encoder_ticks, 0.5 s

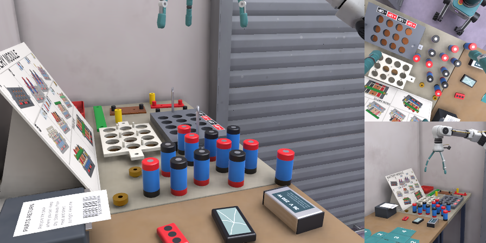R joints 139 30 -105 90 126 -97 -32, 592 -118 313, 0 0 -100, 0 100 0, 175, tips 0 -96 200, 83 48 200, -83 48 200. Torso joints 250. Base. Camera 754 552 320, -18 -93 -31, -98 19 -1
3634,2385,852,3078,3479,946,1685,175,0,-96,200,83,48,200,-83,48,200,250,0,0,2048

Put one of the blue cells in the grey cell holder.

3633,2392,851,3078,3478,945,1680,175,0,-96,200,83,48,200,-83,48,200,250,-11,78,2013
